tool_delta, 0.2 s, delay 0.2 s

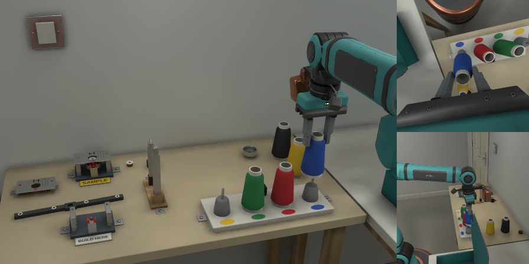R 295 548 1004, -1 100 -1, -96 -1 -28, 43. Camera 734, 1 47 88, 100 -1 0

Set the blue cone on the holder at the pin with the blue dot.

R505498570500500502494
